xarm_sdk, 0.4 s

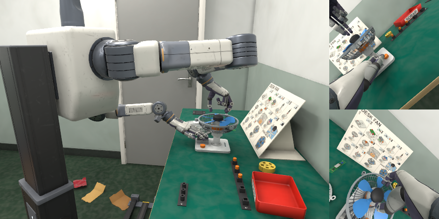R 575 -257 1060, 1 0 -100, 53 -85 0, 55, tips 15 12 124, 24 81 126, 6 82 126, -10 41 66, -21 39 59. L 503 -126 873, 9 -17 -98, -39 90 -19, 30, tips 56 -104 74, 27 -143 96, 4 -154 101, -18 -145 97, -40 -122 85. Base. Camera -334 -716 1356, 72 63 -29, 65 -76 -1
right.set_servo_cartesian([575.0, -256.9, 1059.7, 179.9, -0.7, 31.7])
right.set_gripper_position(484)
right.move_thumb(15.2, 11.7, 124.5)
right.move_index(24.0, 81.1, 125.7)
right.move_middle(6.2, 81.6, 125.6)
right.move_ring(-9.9, 40.5, 65.9)
right.move_little(-21.2, 39.2, 59.4)
left.set_servo_cartesian([502.5, -126.1, 873.0, -168.9, 0.9, -156.6])
left.set_gripper_position(265)
left.move_thumb(55.9, -103.6, 74.5)
left.move_index(27.0, -142.9, 96.4)
left.move_middle(4.1, -154.2, 101.2)
left.move_ring(-17.5, -145.0, 97.5)
left.move_little(-39.5, -122.5, 85.0)
base.move(0.0, 0.0, 0.0)

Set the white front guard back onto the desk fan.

right.set_servo_cartesian([573.2, -255.5, 1059.9, 179.8, -0.7, 31.8])
right.set_gripper_position(480)
right.move_thumb(15.3, 12.0, 124.5)
right.move_index(24.1, 80.9, 125.7)
right.move_middle(6.6, 81.9, 125.6)
right.move_ring(-9.9, 40.5, 66.1)
right.move_little(-20.9, 39.2, 59.4)
left.set_servo_cartesian([499.0, -119.5, 846.3, -176.9, -0.3, -156.6])
left.set_gripper_position(166)
left.move_thumb(56.0, -103.6, 74.5)
left.move_index(27.3, -143.1, 97.3)
left.move_middle(4.1, -140.2, 114.2)
left.move_ring(-17.5, -144.8, 97.7)
left.move_little(-39.8, -123.3, 85.3)
